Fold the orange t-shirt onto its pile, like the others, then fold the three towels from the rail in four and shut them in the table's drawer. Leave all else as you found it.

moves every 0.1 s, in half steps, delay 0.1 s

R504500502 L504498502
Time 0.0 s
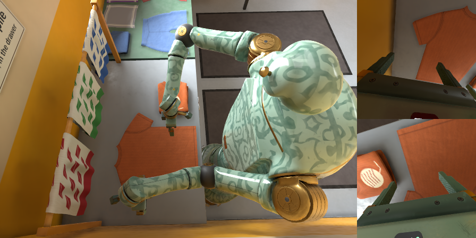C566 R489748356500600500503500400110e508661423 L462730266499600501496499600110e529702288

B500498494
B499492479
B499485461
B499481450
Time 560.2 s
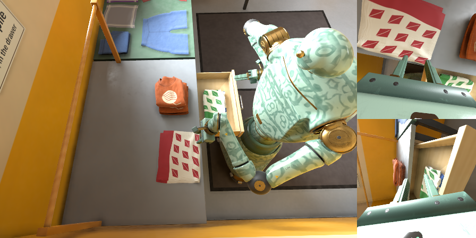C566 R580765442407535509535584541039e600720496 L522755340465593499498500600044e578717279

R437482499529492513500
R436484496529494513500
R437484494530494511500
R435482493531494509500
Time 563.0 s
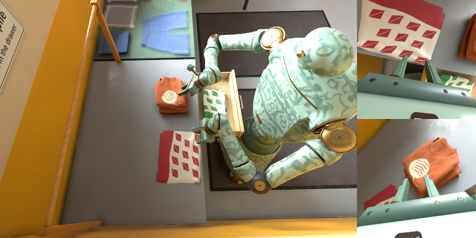C566 R498739397438578507535520591039e546718461 L522755340465593499498500600044e578717280

R477510429498490475500
R476516420503482477500
R478522416507476479503
R480524415509476480500
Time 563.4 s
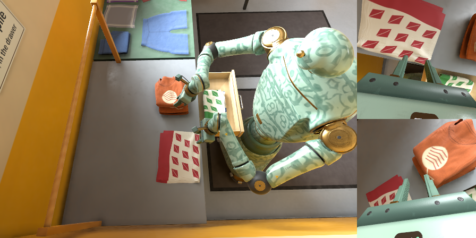C566 R492743378455589502526511596042e539717445 L522755340465593499498500600044e578717280

R482526416508476482504
R482532416507476484500
R483540418506476487500
R484548421505478493500
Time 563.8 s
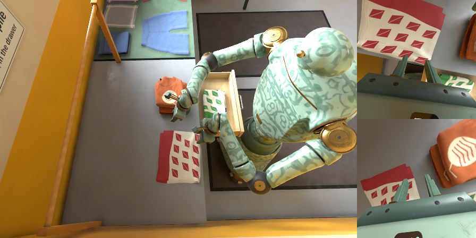C566 R488750360467594500510504599043e536715426 L522755340465593499498500600044e578717280

R489544434503482499500
R496526465
R500510491499496502500
hold
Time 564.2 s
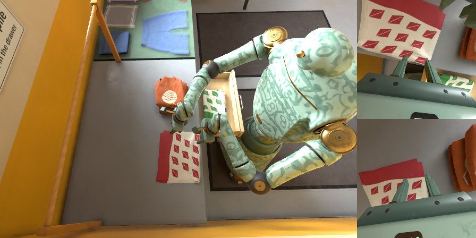C566 R487754353467594498504503600043e537716417 L522755340465593499498500600044e578717280

R499502502
R497504501500500500503 L499504502
R496512500 L498510510
R494520499498500499503 L496516518499502497503
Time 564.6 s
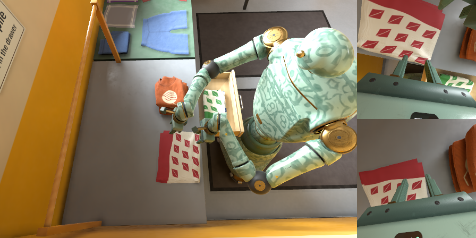C566 R486755353467594498504503600046e537716417 L522756341465594500498500600044e578717280

R491526500499500497500 L495522522497502497500
R487528499499500497504 L494526524497502497500
R487532499497500497500 L492528523497502497500
R489534500497500497504 L492530523497502497500
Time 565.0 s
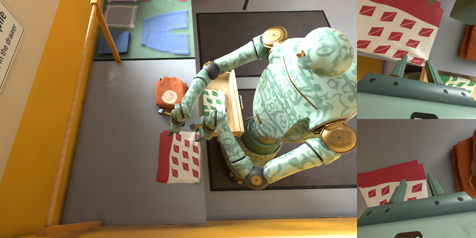C566 R484761353470595497504504600053e538717416 L520761346467595498500502600047e576718286

R489536500498500495500 L493534521498502495500
R490536498 L492536518498502495500
R490536498500498496500 L491536516496504494500
R491536500498498495500 L492534514
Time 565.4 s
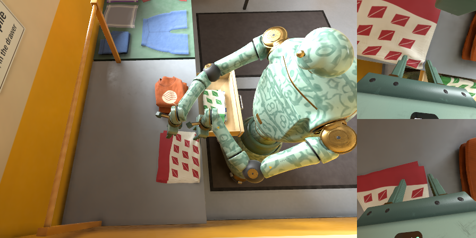C566 R481769353473596496503505600057e539717413 L518768350472596496502504600047e575720293

R492532499498500495500 L493532510497502497500
R494528499 L494530508498502495500
R496524500499500497500 L496526505498502495500
R498520499 L497520503497500497500
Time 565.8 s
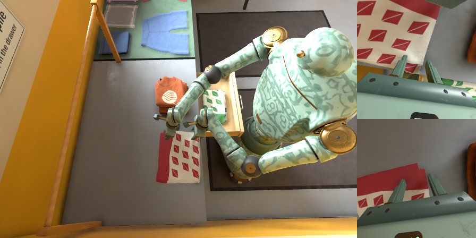C566 R480775353476597495503506600057e540717410 L517774352475597495504506600047e574722297

L497512501
hold
hold
hold
R500504500 L500502500
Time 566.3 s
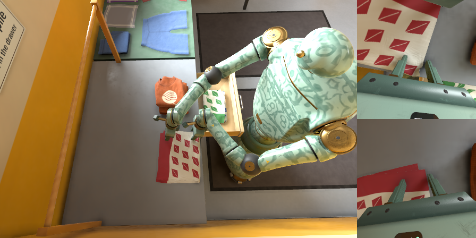C566 R480776353477597495503506600057e540717410 L516776352476597494503507600047e574722299

R500510500499500497500 L500508500
R500512500 L500510500
R498510499 L500510500
R498510499 L498510499
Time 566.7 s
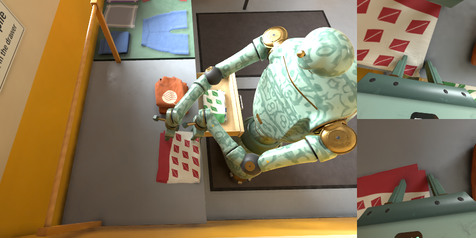C566 R480777353478597495503506600057e540717409 L516776352475597494503507600047e575722299

hold
hold
hold
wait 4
R498508499498500499493 L498510499498500499495
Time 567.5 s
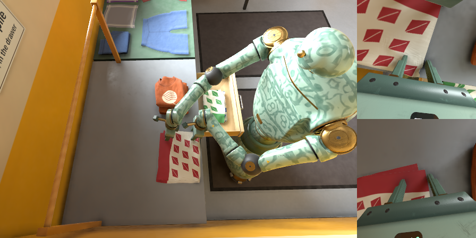C566 R480777353478597495504506600057e540717408 L516776352476597495503506600047e575722299

R499508497497500501500 L499510497
R500508491496500500493 L498508495496500500494
R499508488496500500500 L500508491
R499508487496500500493 L499510488496500498496
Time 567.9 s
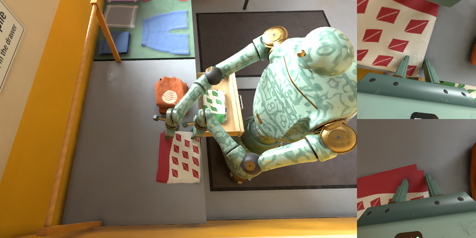C566 R480777353478597495504506600045e540717408 L516776352476597494504507600038e574722299

R500508485 L499510488
R500506485496498500490 L499510488496500500494
R500508485496498500490 L497510486
R499506488497500501495 L498510484498498499493
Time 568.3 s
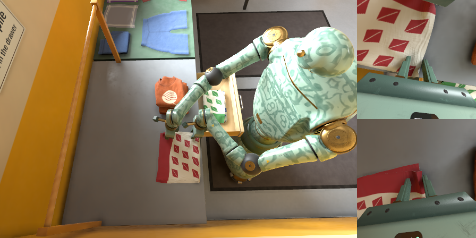C566 R480777351478597494503507600031e540717407 L516777352476597494504507600031e575722298

R499508487
R499508487497500501490 L499510487496500500494
R499506488 L499510487496500500500
R499506488497500501490 L499510487498500499493
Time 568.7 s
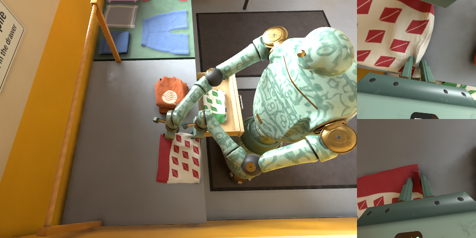C566 R480777350477597494504507600023e541716406 L516777350476597494503507600021e575722298

R499508487 L497510486
R500508491498500499495 L500510489498500499494
R498508495 L500510491
R498508495500500500495 L500510491498500499495
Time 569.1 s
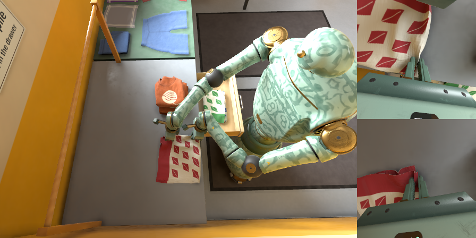C566 R480777348478597493504508600004e541716404 L516776348476597493504508600007e575722297

R500508491500500500495 L500510489500500500495
R500508491 L500512489
hold
L500510496
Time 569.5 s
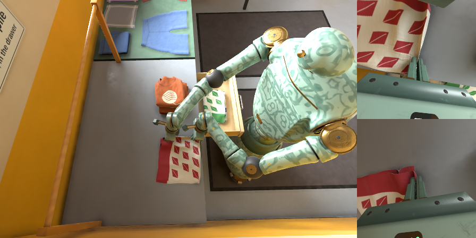C566 R480777347478597493504508600004e541715403 L516776347475597493504508600004e575722295

R498510499
hold
hold
R500506500502500501500 L499508497
R499500502504500500500 L501504498501498498500
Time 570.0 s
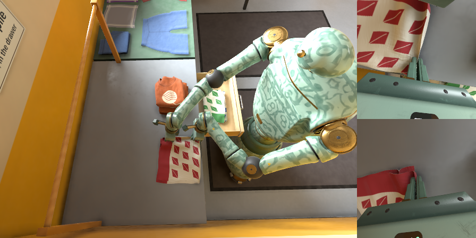C566 R480777347478597493504508600004e541715403 L516776347475597493504508600004e575722295

R498496504504500500500 L500500500503498497500
R499492506504500500500 L499496502
R500490511504500502500 L500494504
R499492513 L500494509502500501500
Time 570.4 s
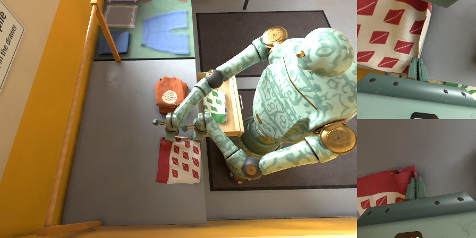C566 R480775348478597496503505600003e541714403 L516776347477597495503506600003e575722295

R500496515502500501500 L500494509
R500496515503500499500 L500496511
R500498515 L501498512503500499500
R501500512 L502500510
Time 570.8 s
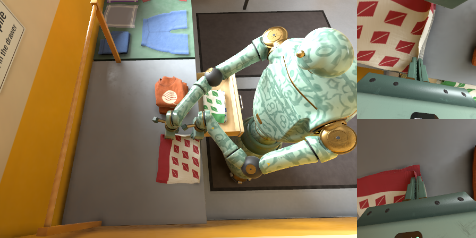C566 R479774351477597497503504600003e540715406 L516774350477597496503505600003e574721296

R501502507
hold
L500502500
hold
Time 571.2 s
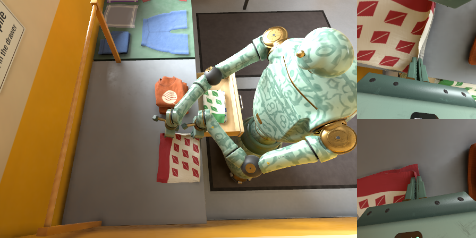C566 R479774352478597497503504600003e540716408 L516774350477597496503504600003e574721297

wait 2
R500500500502500501513 L500500500501500503513
R499500502502500501535 L501500503501502503531
hold
R501502503500500500518 L500502504500500500514
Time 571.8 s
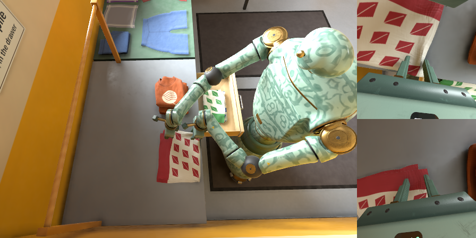C566 R479773352477597498503503600038e540716407 L516774351476597497504504600034e575722296

R502504501 L499504506
R502506501 L502506505
R503508499 L503508503
R500510500 L500508500
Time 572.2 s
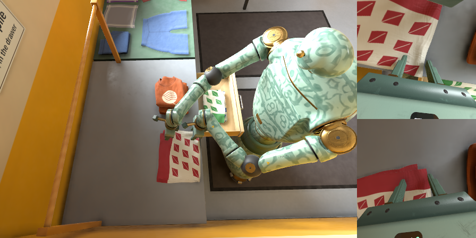C566 R480774353477597498503503600056e540716408 L516774352476597497503504600048e575722297

R500508500 L500506500
hold
hold
R500502500500500500506 L500502500
R500506504 L499508502
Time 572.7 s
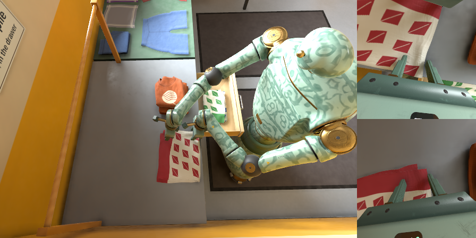C566 R480775353477597498503503600056e540716407 L516775352476597497503504600048e575722297

R499512506 L501512503
R498516505 L501514503
R499516502 L499514502502500501500
R500512500 L498512499
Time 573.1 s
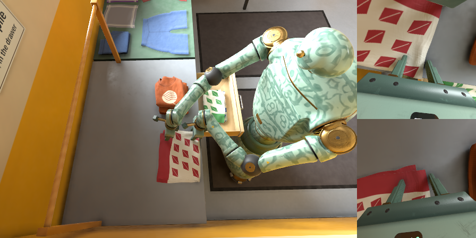C566 R479777354478597498503503600062e540717407 L516777352476597497503504600048e575723298

R500512500 L498512499
R500512500498500499500
L500510500
hold
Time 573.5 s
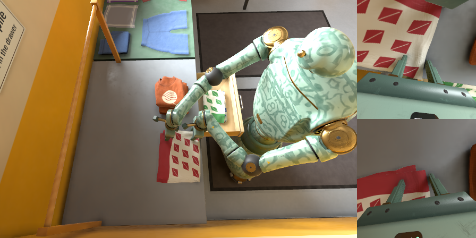C566 R479777354477597498503503600062e540717407 L516777352475597498503503600048e575723298

R500510500
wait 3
R501510498498500499495 L500510500498500499496
R500510496 L499510497
R501510494498500499489 L500510496498500499493
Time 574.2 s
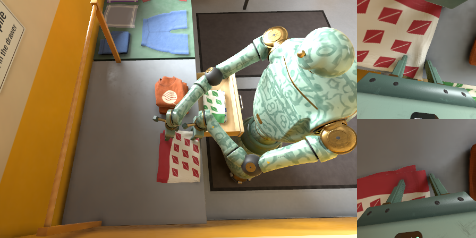C566 R479777354477597498503503600059e540717407 L516777352476597498504503600044e575723298

R500510489 L499510493
R500508489498500499492 L500510491498500499495
R501508487 L500510489
R500508489500500500494 L500510491498500499496
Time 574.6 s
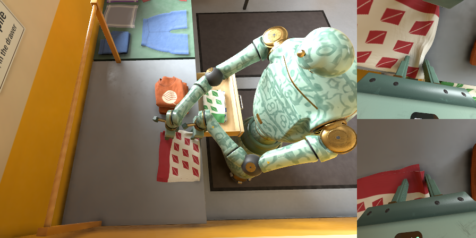C566 R479777352478597498503503600045e540716406 L516777352476597497504504600037e575723298

R500508489 L500510491
R500508491500500500494 L500510491500500500496
R499508493 L500510491
R501510494501500498495 L501510494500500500495
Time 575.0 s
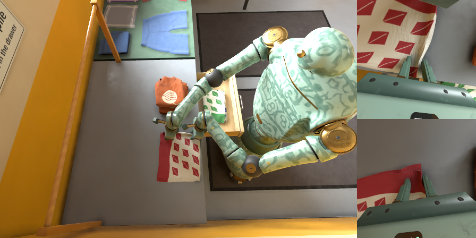C566 R479777350477597498503503600032e541715404 L516777350475597497504504600028e575723297

R501510492 L501510494
R501510492500500500493 L501510494501500498495
R501510492 L501510492
R501510494500500500493 L501510494500498500494
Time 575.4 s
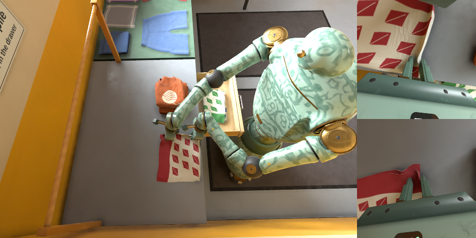C566 R479777349477597497503503600021e541715402 L516777349476597497504504600018e576723296

R501510494 L501510492
R501510494501500498493 L501512494501500498496
R500510491 L501512494
R500508491500500500493 L503510493501500498495
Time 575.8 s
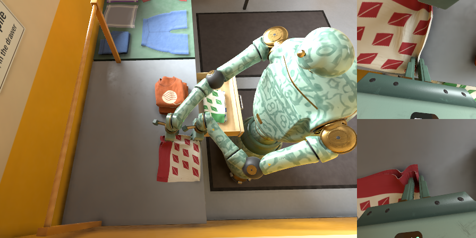C566 R480777348478598498503503600013e541713400 L516777348475597497503504600010e576723295

R500508491500502500493 L502512490501500498495
R499510493 L501512492
R498510495500500500500
hold
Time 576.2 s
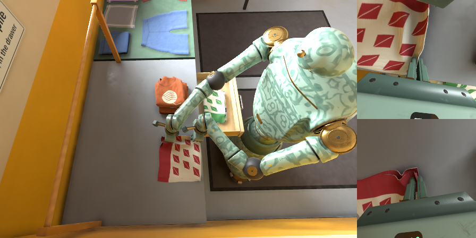C566 R480777346478597498504503600006e542713398 L516777347475597497504504600005e576723294

L502510496498500499490
hold
L502512496
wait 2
R500506500
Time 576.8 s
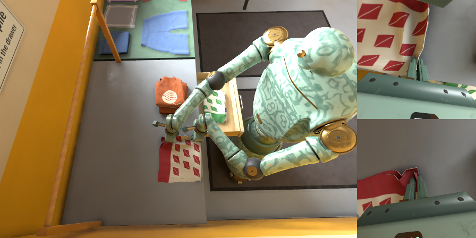C566 R480777346478597498504503600006e542713398 L516777347475597497504504600004e576723294

R500502500502500501500 L501510498
R499500497 L501510498501498498500
R499496497504500500490 L502508496
R499496497 L502508496501500498500
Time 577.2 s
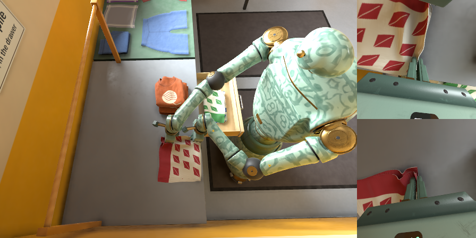C566 R480776346478597499504502600004e542712398 L516777347476597497503504600004e576723294

R500496496
R500496496 L501506498
R501496494
hold
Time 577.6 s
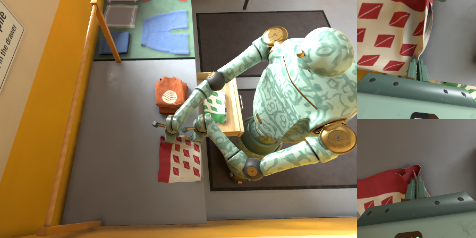C566 R480775345478597500504501600003e542711396 L516777347476597497503504600004e576723294

hold
L502506501
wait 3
R498504499
hold
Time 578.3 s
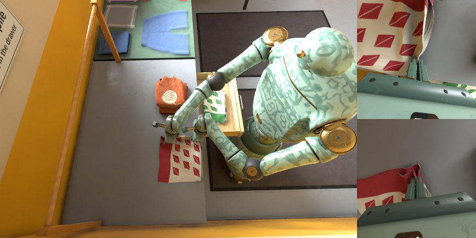C566 R480775345478597500504501600003e542711396 L516777347476597497503504600004e576723294

hold
hold
R498502504499500502510
R499502508499500502519
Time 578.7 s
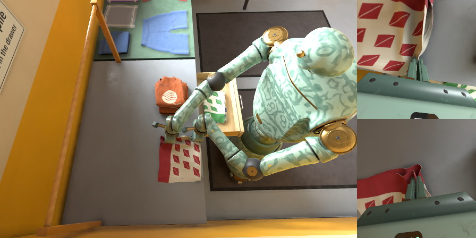C566 R479775345477597500504501600013e542711397 L516777347476597497503504600004e576723294

R500502511
R499502513500500500509
R500504511
R500504511
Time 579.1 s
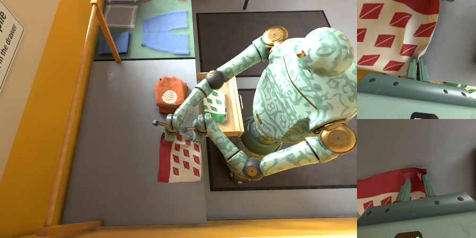C566 R479775348477597500504501600031e541713400 L516777347476597497503504600004e576723294

hold
hold
hold
hold
R500502500498500499505
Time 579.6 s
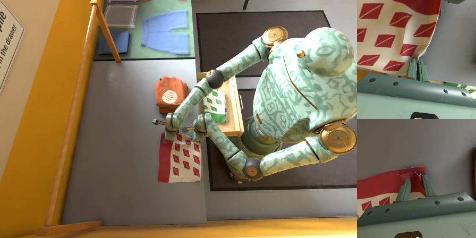C566 R479775348477597500504501600031e541714401 L516777347476597497503504600004e576723294

R500508500501498498500
R501514498
R500516496
R499516497
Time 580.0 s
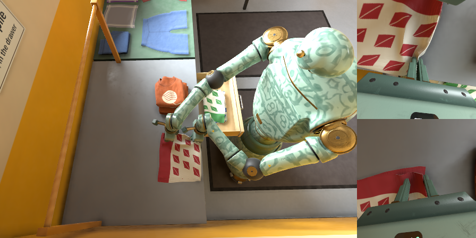C566 R479776348478597500503501600036e541713399 L516777347476597497503504600004e576723294

R497514501
R497514501
R497512501 L500506500
R499510502
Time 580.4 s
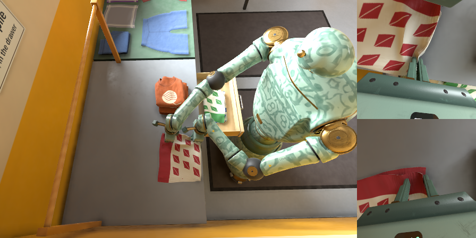C566 R479777348478597500503501600036e542712398 L516777347476597497503504600004e576723294

hold
hold
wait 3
R500510500500502500496
hold
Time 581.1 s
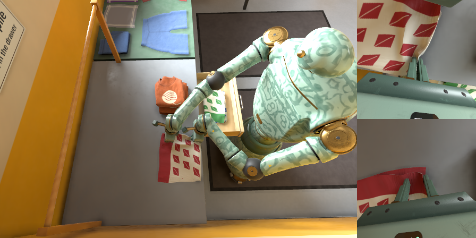C566 R479777348478597500503501600035e542713398 L516777347476597497503504600004e576723294

R499510497500502500494
hold
R502510496500500500496
hold
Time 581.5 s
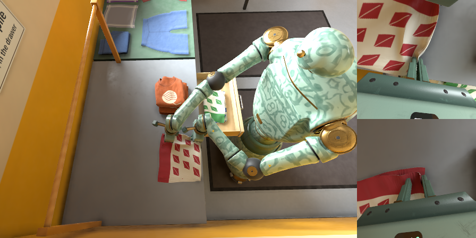C566 R479777348477597501504500600024e542712398 L516777347476597497503504600004e576723294

R502510496501500498495
R500510496
R500510496500500500495
R500508496
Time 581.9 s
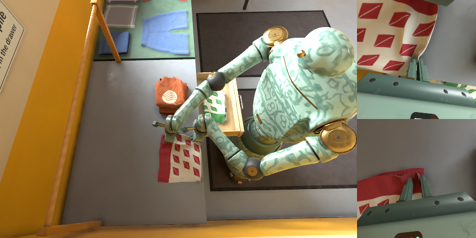C566 R479777347478598502504499600016e542711396 L516777347476597497503504600004e576723294

R500510496498500499495
hold
R502508495500500500494
R501510492500500500494
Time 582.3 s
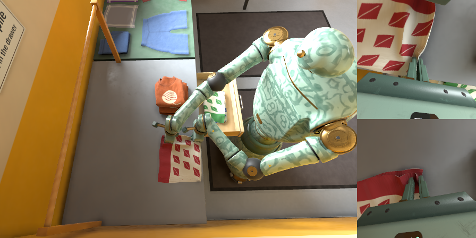C566 R479777347478597501503499600006e542711395 L516777347476597497503504600004e576723294

R499510493
R500510496
hold
hold
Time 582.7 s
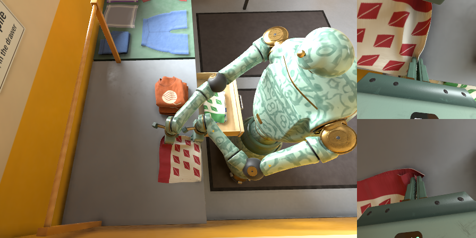C566 R479777346478597501503499600004e543710393 L516777347476597497503504600004e576723294

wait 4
R501504498 L500502500502500501500
R501500498497500501500 L500498500
R500496500497502503500 L500492500504500502500
R499490502497502503495 L500488500503500503500
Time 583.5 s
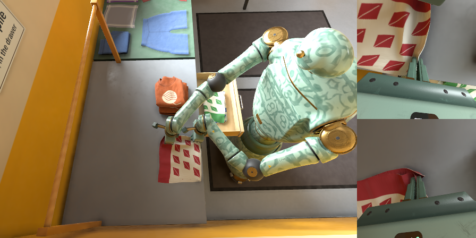C566 R479776345477597500504501600003e542712396 L516775347475597499503502600004e576723293

R500486500 L500488500
R500486500499500502500 L501488498
R500486500 L501486498
R503486499 L501486498501500503500
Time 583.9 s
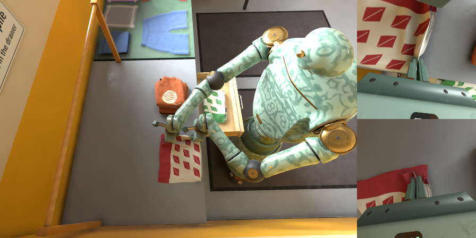C566 R479773346475597499504502600003e541712399 L516772346474597499503502600004e576722292

R502486496 L500486500
R501488498501498503500 L501488498
R501490498 L501490498
R500494500 L501492498
